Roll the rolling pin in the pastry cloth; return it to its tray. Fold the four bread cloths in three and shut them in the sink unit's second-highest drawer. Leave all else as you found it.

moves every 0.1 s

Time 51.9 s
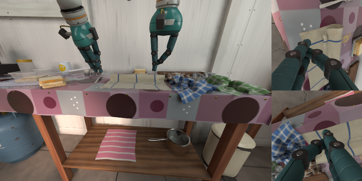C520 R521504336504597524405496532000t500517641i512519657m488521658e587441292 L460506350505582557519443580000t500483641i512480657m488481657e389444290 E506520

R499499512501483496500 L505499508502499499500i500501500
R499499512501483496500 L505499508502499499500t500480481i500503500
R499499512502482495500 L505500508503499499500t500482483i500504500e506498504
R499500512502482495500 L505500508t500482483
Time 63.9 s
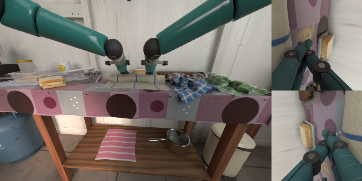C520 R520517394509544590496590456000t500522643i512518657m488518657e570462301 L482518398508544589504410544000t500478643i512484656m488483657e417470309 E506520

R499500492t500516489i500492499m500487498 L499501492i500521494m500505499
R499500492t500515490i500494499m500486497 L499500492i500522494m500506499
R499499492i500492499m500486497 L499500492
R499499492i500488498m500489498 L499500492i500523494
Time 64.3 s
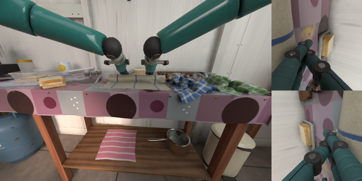C520 R519516391509544590496590456000t500523643i512521657m488518657e571461300 L482518394509544589504410544000t500478643i512484656m488483657e414470308 E506520

R499500492i500483497m500494499 L499500492i500524494
R499500492i500481496 L499499492i500525493
R499500492i500483496m500493499 L499499492i500527492
R499499492i500482496m500491499 L499499493i500529491m500507499
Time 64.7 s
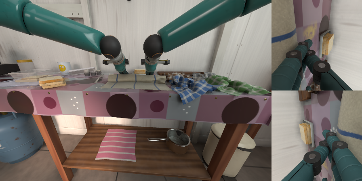C520 R519516387509544590496590457000t500523643i512519657m488519657e573460300 L481517390508544589504410544000t500479643i512484657m488483657e412469308 E506520

R499499491i500480495m500490498 L499500492i500530491
R499500492i500478495m500486497 L499500492i500530490m500506499
R499499492i500477494m500488498 L499499492i500531490
R499499492i500477494m500491498 L499499493t500486490i500532489m500507499
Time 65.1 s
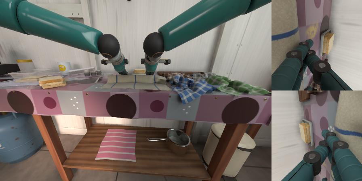C520 R518515383509544590496590456000t500522643i512518657m488518657e574459300 L481517387509544589504410544000t500479644i512485656m488483657e411469307 E506520

R499499492i500476494m500490498 L499499492t500485490i500524493m500508498
R499499493t500517488i500475493m500489498 L499500492t500485490i500510498m500509498
R499500495t500519486i500485497m500489498 L500500495i500506499m500506499
Rt500521484i500490498m500488498 Lt500483488i500507499m500505499
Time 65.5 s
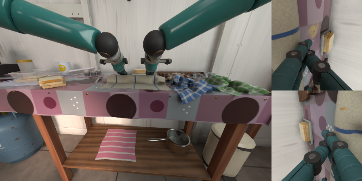C520 R518515380508544590496590457000t500523643i512518657m488518657e575458300 L481516384509543590504410543000t500478643i512482657m488484657e409469307 E506520

Rt500522483i500491498m500486497 Lt500482487i500508499m500505499
Rt500524481i500488498m500488498 Lt500480485
Rt500525479i500486498m500493499 Lt500478483i500514497m500504499
Rt500526477i500484497m500494499 Lt500476481i500517496
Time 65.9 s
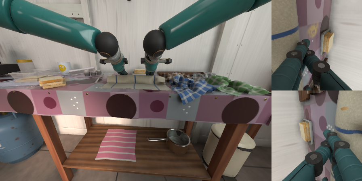C520 R518514380509543590496590457000t500525641i512522657m488520657e575458300 L481516384509543590504410543000t500477642i512479658m488482657e409469307 E506520

Rt500527476m500494499 Lt500475479i500518496
Rt500528473i500481497m500492499 Lt500474477i500520496
Rt500530471i500479496m500489498 Lt500473475i500521495m500507499
R500500501t500531469i500477496m500487498 Lt500471473i500523495m500509499
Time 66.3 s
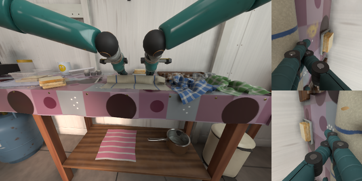C520 R518514380509543590496590457000t500526641i512523658m488522657e575458300 L481516384509543590504410543000t500475642i512480657m488481657e409469307 E506520

R501497503t500532467i500485498m500485498 Lt500470471i500516497m500510499
R501498509499500501500t500532466i500491499 Lt500469469i500512498m500511499
R502501517497500501500t500523479m500490499 Lm500508499
R502507523496500500500t500514489i500491499m500491499 Lt500468468i500515497m500510498
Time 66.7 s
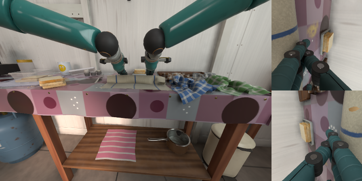C520 R519514384508546589496589455000t500527640i512526658m488524658e574458300 L481516384509543590504410543000t500475641i512479657m488478658e409469307 E506520

R502511526495500500500t500511491i500489499m500491499 Li500517497m500513498
R503513523496500501500t500510492i500490498m500492498 Lt500468467i500519496
R502512517497500501500t500511492 Li500520496
R501511509498500500500t500512491i500491497m500495497 Lt500467466i500522496
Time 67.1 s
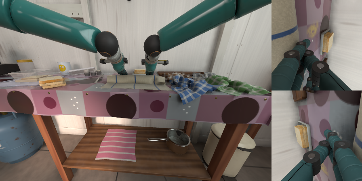C520 R520519394508551586495586449000t500525642i512522657m488520657e570462301 L481516384509543590504410543000t500475641i512479657m488477658e409469306 E506520

R499508502499500500500i500488497m500494497 Li500523495
Ri500487497m500492498 L500501500i500522495
Ri500485497m500492499 L500498502i500512498
Rt500512491i500489499m500491499 L500498509499500500500
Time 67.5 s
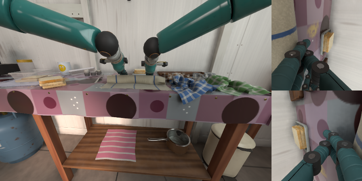C520 R519521394508552585495585448000t500525641i512520656m488519656e569463301 L481516384509544589504410544000t500474641i512479657m488477658e409469307 E506520

R501501500m500490499 L501500517498500500500t500476478
L503506522496500500500t500486490i500513498
Rm500493499 L503511526495500501500t500490493i500512498m500513497
Rm500493500 L502512524496500501500t500490493i500512497m500513497
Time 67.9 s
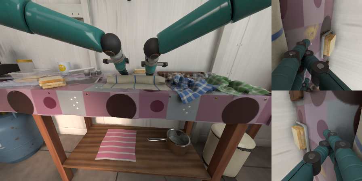C520 R520521394508552585495585448000t500524642i512521657m488519656e569463301 L482518393508549587505413549000t500476642i512479657m488478658e414470308 E506520

Rm500494500 L502512517497500500500t500490493m500512496e514502505
L501510508498500500500t500490493
Rm500494499 L500507502499500500500i500511498m500510495
Rt500514490i500489499m500493498 Lt500491493i500512498m500508496
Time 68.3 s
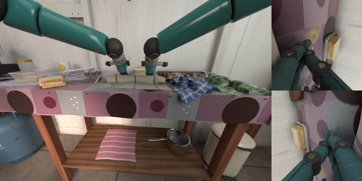C520 R520521394508552585495586448000t500524642i512520657m488521657e569463301 L482522398508552585505414551000t500476642i512481656m488484655e418470309 E506520

Rt500513491m500495498 L500502499t500490493i500509499m500506498
Rt500512492m500494498 Li500511498m500506499
Rt500511492i500494499m500494498 Lt500488492i500510499m500506500
Rt500510493i500492498m500494497 Lt500489492m500508500
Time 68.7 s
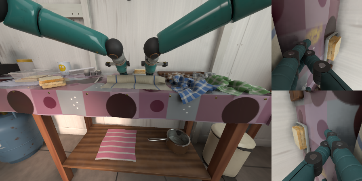C520 R520521394508552585495586448000t500525641i512523658m488519656e569463301 L482522398508552585505414552000t500477642i512480657m488485655e418470309 E506520

Ri500493498m500494498
Rt500511492i500492499m500494499 Lt500489493i500510498m500510499
Ri500492499m500492500 Li500509499m500510498
R500501501i500491499 Lt500488492i500509499m500508498
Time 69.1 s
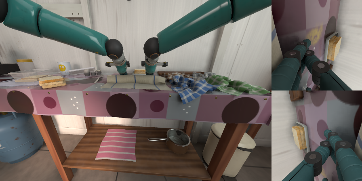C520 R520521394508552585495586448000t500525641i512522657m488519655e569463301 L482523397508552585505414552000t500477642i512480657m488484656e418471309 E506520

Rt500511492i500492499m500492499 Lm500507499
Ri500492499m500493499 Li500512498m500508499
Rm500492499
R500500498m500494499 L500500499i500512498m500508499
R499500494t500511492i500492498m500493498 L500500495i500509498
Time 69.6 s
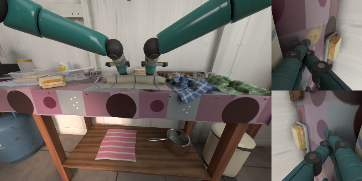C520 R520521394508552585495586448000t500525641i512522657m488520656e569463301 L482523397508552585505414551000t500477642i512480657m488483657e417471309 E506520

R499499491 L499500491i500508498m500505498
R499499489m500493499 L498499489i500511498m500505499
R499499489t500512492i500492499m500492499 L498500489i500511498
R499500490i500491499m500490499 L499501489i500512498
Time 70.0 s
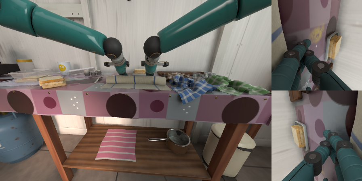C520 R519520390508552585495585448000t500525641i512521656m488519656e571462301 L482522393508552585505414551000t500476642i512480657m488482657e415470309 E506520

R499499490m500489499 L499500490i500514498
R499498490t500512491i500490499m500487499 L499499490i500515497m500506499
R499498490i500489499m500488499 L499499490i500517497m500508499
R499498490i500488499m500493499 L499499490i500511498m500509499
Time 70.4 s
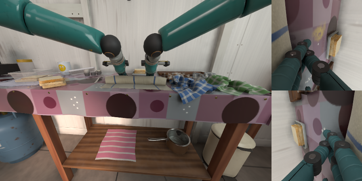C520 R519520386508552585495585448000t500524642i512521657m488521658e573461300 L481521389508552585505415552000t500477642i512481657m488483657e412470308 E506520

R499498491i500491499m500488498 L499499490i500510498m500510498
R499499490 L499498490i500509498m500512498
R499499489i500488498 L499499490i500508499m500507499
R499499490t500516488 L499499490i500509498m500506499
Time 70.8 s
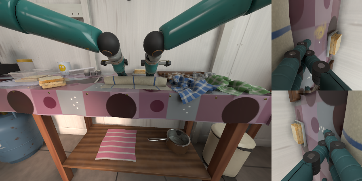C520 R518519381508552585495586449000t500522643i512521658m488520657e575460300 L481520384508552585505414551000t500477642i512481657m488482657e410469307 E506520

R499500490t500515490i500488497m500489497 L499499490i500511498m500506499
R499500489i500489497m500490497 L499499490i500513498m500506499
R499500489t500514490i500489496m500490496 L498499490i500514497
R499500490i500489497m500490497 L499498490i500515497
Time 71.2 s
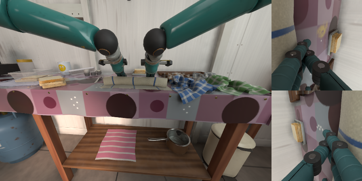C520 R518518376508551585495586449000t500523642i512519657m488518657e576459299 L480519380508552585505414552000t500477642i512481657m488482657e408469306 E506520

R499503489i500493498m500491497 L499498491i500517497
R499503489t500513491i500492498m500490498 L499498491i500518496
R499501490i500490498 L499498491i500520496
R499500490i500489498m500489498 L499498490i500512498
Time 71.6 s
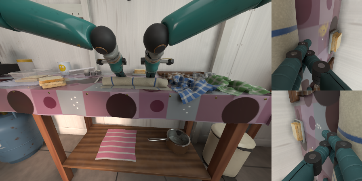C520 R518517372508552585495585448000t500524642i512518656m488517656e578458299 L480518375508552585505414551000t500477643i512482657m488482657e406469305 E506520

R499499490i500488499m500487499 L499499490i500509498
R499499490t500513491i500486498m500483497 L499500490
R499498492i500486498m500487498 L499501491
Rm500492499 L500502494i500508499
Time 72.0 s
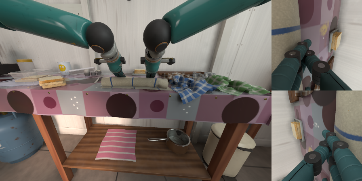C520 R517516367508552585495585448000t500523643i512519657m488520657e578457299 L479517371508551586505414551000t500477643i512482657m488482657e405469305 E506520

Ri500492499 Li500509498m500506499
Ri500494499m500493499 Li500511498m500508499
Ri500492499m500492499 Li500512498m500509498
R500499500 L500502500i500513498m500510498
R500496502i500489498 L500498501499500500500i500514497m500507499
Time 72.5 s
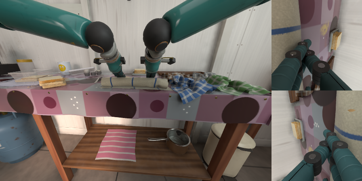C520 R517516367508552585495586449000t500524642i512521658m488521658e578457299 L479518371508551585505414551000t500477643i512481657m488483657e405469305 E506520

R500494505i500490498 L500496504i500516497m500507499
R500497509 L501497509i500514497
R501501512i500490498 L502501513i500508499m500509498
R501507512t500513491i500490498m500492498 L502506514i500506499
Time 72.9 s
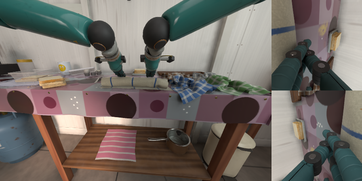C520 R517514370508552585495586449000t500524642i512520657m488521658e578456299 L480517373508552585505415552000t500477643i512481657m488482657e406468305 E506520

R501510510m500492498 L501510511i500506499m500507499
R500510505t500512491i500491497m500492497 L501510505t500489492i500505498m500504498
R499507500t500512492 L500507500t500490493i500509497
Rt500511492i500490497m500493496 Lt500490493i500511497m500508497
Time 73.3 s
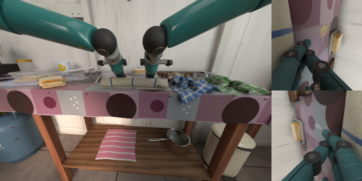C520 R517518373508552585495586449000t500524642i512518656m488519657e577459299 L480520377508552585505414551000t500477642i512481656m488484656e407470305 E506520

R500503499t500511491i500491498m500491497 L500505498t500489492i500513497m500511497
Rt500511492i500490498m500491498 Lt500489493i500511498m500508499
Rt500512491i500491499m500491499 Lt500488492i500512498m500508499
Rt500514490i500490499m500491499 Li500513499m500509499
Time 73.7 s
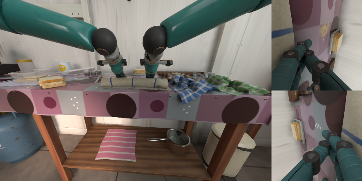C520 R517518373508552585495585448000t500524642i512518656m488516655e577459299 L480520377508552585505415552000t500477642i512483656m488484656e407470306 E506520

R500502499t500514490i500489499m500490499 L500503499t500489492i500516497m500513498
Ri500485497m500488498 L500502500i500515497m500512498
Rt500512491i500487498m500485497 Li500512498m500510498
R500501499i500489499m500485498 L500500499t500486490i500510498m500512498
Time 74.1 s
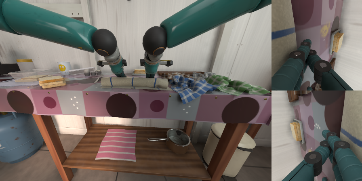C520 R517519373508552585495585448000t500524642i512518657m488517656e577459299 L480520377508552585505415552000t500479644i512481657m488485657e407471305 E506520

R500500495t500513491i500490499m500485498 L499500495m500513497
R499499492i500491499m500486498 L499500492i500510498m500515497
R499498491i500489498m500489498 L499499490i500510498m500511498
R499499490m500491498 L499499490t500485490m500511497
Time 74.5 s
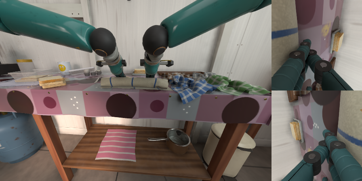C520 R517519371508552585495586448000t500522643i512520658m488518657e578459299 L480520374508552585505415552000t500479644i512481657m488484657e406471305 E506520

R499499490 L499499490m500513497
R499499491 L499500491t500486490i500511498
R499500491i500490498 L499501491t500486491i500510498m500512497
R499499491i500489498 L499500491
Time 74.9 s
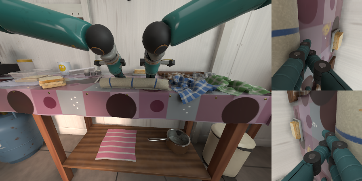C520 R517518367508552585495586449000t500523643i512518657m488520657e578458299 L480519370508552585505415552000t500479644i512481657m488486657e405471304 E506520

R499499491i500490498 L499500490m500512497
R499499491i500489498 L499500491m500514496
R499499491i500488497 L499500491500500500500m500515496
R499499491i500487497 L499499491m500515496
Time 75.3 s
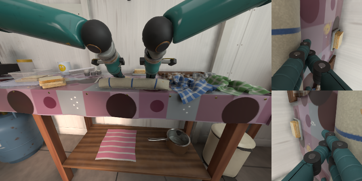C520 R516517363508552585495586448000t500523643i512518657m488520657e579458299 L479518366508552585505415552000t500479644i512481657m488487656e403470304 E506520

R499499491i500486497 L499499491m500515496
R499499491i500483496 L499500491
R499498491i500482496 L499499491t500484489m500516496
R499498491t500516488i500481495 L498499491t500482487m500517495
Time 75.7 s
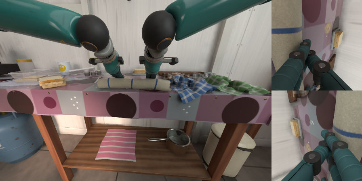C520 R516516358508552585495586448000t500522643i512516657m488520657e579457298 L479517362508552585505415552000t500479644i512481657m488487656e402470303 E506520

R499499491t500518486i500483496 L499499491t500480485m500518495
R499499493t500521484i500482495 L499499492t500478483m500519495
R500499496t500523482i500481495 Lt500476481m500511498
Rt500525480 Lt500474479m500506499
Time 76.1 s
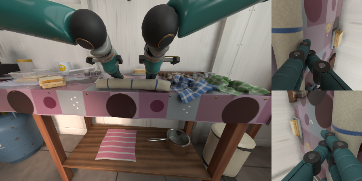C520 R516515355508552585495586449000t500523643i512516656m488520657e579456298 L478517358508552585505415552000t500478643i512480657m488485657e401470303 E506520

Rt500526479i500484496 Lt500473477m500505499
Rt500527477i500490498 Lt500471475m500504499
Rt500528475i500492499 L500501500t500470473m500506499
R500498502t500529474i500490498 L500499501t500469471m500506499
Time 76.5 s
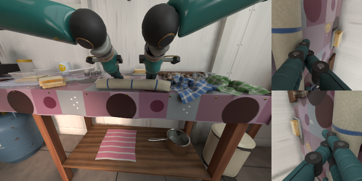C520 R516515355508552585495586449000t500525642i512518657m488521658e579456298 L478516359508552585504414552000t500476642i512479658m488482657e401470303 E506520

R500495503t500530471i500487498 L500496503t500469470m500506499
R500491504t500531469 L499491505t500469470m500506499
R500488504498500501500t500518485i500488498 L496487505498500500500t500473476m500506499
R497488503494500501500t500513490i500489498 L488485504494500501500t500485489
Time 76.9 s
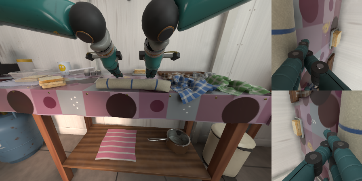C520 R516512356508553584495585447000t500526641i512521657m488522658e580454298 L478513360508553584505415553000t500474641i512477658m488480657e400468302 E506520

R494490501490500501500t500512491i500490498m500487497 L480484503490500501500t500489492
R492491498487500501500t500512491i500490497m500488497 L473484501487500501500t500490493i500514497e480474485
R491492497485500501500t500512491i500491497m500489496 L470484500485500502500t500490493i500513497m500504498e479473483
R491492496485500501500i500492497 L469484500485500502500t500490492i500512496e482475483
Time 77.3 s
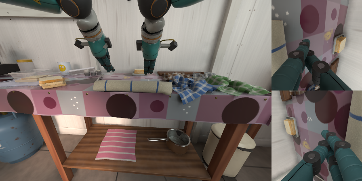C520 R513508356507565575494576435000t500523642i512517656m488520657e579449297 L468507360507566575506424565000t500477642i512479658m488483657e392458296 E506520

R491494496484500501500i500493497m500491495 L469485500484500502500t500490492i500511496e483481484
R489494497484500502500i500493497m500491495e496495500 L469486500484500502500t500490493i500510495m500503498e487485485
R488496496485501502500m500494497e488497503 L470488499484500502500t500490493i500508496m500504498
R487499495485501501500i500494497m500495497 L472491497484500502500i500506497m500504497
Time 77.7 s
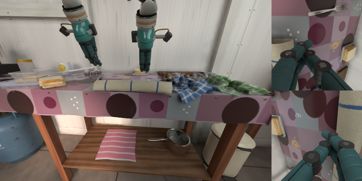C520 R508506353505582557492558419000t500525641i512517655m488515654e575447298 L455501360505582558508442581000t500476641i512484655m488484655e386450290 E506520

R485498496485500501500i500494498m500496498 L473490496485500501500t500491494i500505497
R485500496484500502500i500494499m500496497 L472492495485500501500t500492494
R486501495484500502500t500509493 L472493495484500502500t500493495m500503498
R485501495485500501500t500508494i500494499m500497498 L473492496484500502500t500495496i500505498m500503498
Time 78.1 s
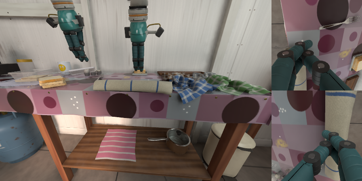C520 R501506350503594534491534406000t500527640i512518654m488515652e567447299 L441497357504594534509466593000t500474641i512484653m488484653e384448287 E506520

R486501496487500501500m500497498 L476493496486500502500t500495496m500502497
R489501497490500501500i500494498 L481495497489499502500t500494496i500504499m500502498
R494500497493500501500t500507494m500498499 L488497498493499501500t500494495i500504500m500502499
R497500498i500495497 L495499499497500501500m500502500
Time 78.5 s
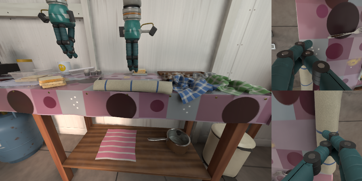C520 R496506348502598518491518402000t500527640i512518654m488515651e560450300 L433494355502598518509482598000t500473640i512483653m488485651e385447287 E506520

R499500500499500500500t500507495m500498500 Lt500495496m500502501
Rt500506495 L500500500
Li500504498
Rt500502498i500495498m500496498 Lt500494496m500502501
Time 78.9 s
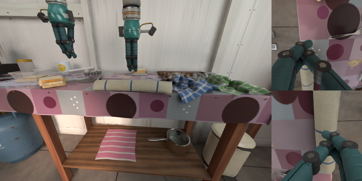C520 R496506348502599517491517402000t500527640i512517652m488515651e560450300 L432494355501598517509483598000t500474641i512484653m488485653e385447287 E506520

Rt500484508i500507500m500507500 Li500503499
Rt500454516i500530501m500530500 Li500503500m500502500
Rt500423515i500549497m500547497 Lt500495496i500503501m500502499
Rt500406508i500554494m500559493
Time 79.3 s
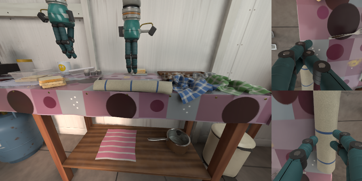C520 R496506348502599517491517402054t500476656i512549653m488544651e560450300 L432494355501598517509483598000t500475641i512484654m488485653e385447287 E506520

Ri500539491m500543492 Lt500495497
Rt500468491i500520494m500523494
Rt500484493i500508497m500508498 Lm500501500
Rt500491496 Lt500496497m500501501
